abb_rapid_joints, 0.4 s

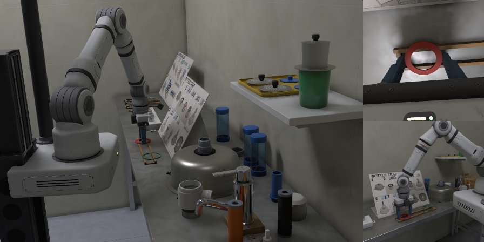R joints -72 49 101 0 30 61, 230 515 823, -1 -1 -100, 17 -98 1, 71. Torso joints 546. Base. Camera 387 -1383 1450, 1 96 -28, 100 -2 -5
MoveAbsJ [-71.7,49.2,101.0,0.2,30.4,61.4], vmax, fine, tool0;
g_MoveTo 70.9;
Set_torso [546.3];
Set_base [0.0,0.0,0.0];

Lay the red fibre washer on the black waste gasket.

MoveAbsJ [-71.4,45.9,102.2,0.2,32.6,61.7], vmax, fine, tool0;
g_MoveTo 59.5;
Set_base [0.1,0.0,0.0];
